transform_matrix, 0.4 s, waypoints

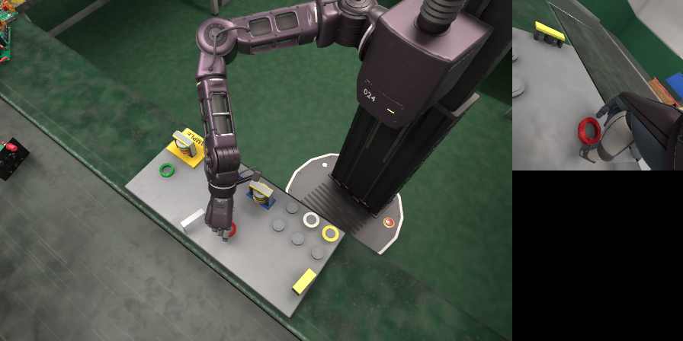R 540 -66 785, 0 0 -100, 74 67 0, 33, tips 12 8 104, 13 70 106, 5 37 62, -8 34 55, -18 33 50. Base. Camera 675 207 1617, -31 -37 -87, -76 65 0
matrix: -0.667 0.745 0.001 0.540 0.745 0.667 -0.005 -0.066 -0.004 -0.002 -1.000 0.785; gripper: 0.033; thumb: 0.012 0.008 0.104; index: 0.013 0.070 0.106; middle: 0.005 0.037 0.062; ring: -0.008 0.034 0.055; little: -0.018 0.033 0.050
base: 0.000 0.000 0.000

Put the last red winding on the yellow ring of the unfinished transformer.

matrix: -0.673 0.739 -0.003 0.540 0.739 0.673 0.001 -0.066 0.003 -0.001 -1.000 0.779; gripper: 0.030; thumb: 0.012 0.014 0.104; index: 0.013 0.066 0.106; ring: -0.008 0.034 0.054; little: -0.017 0.033 0.050
base: -0.001 0.000 0.000
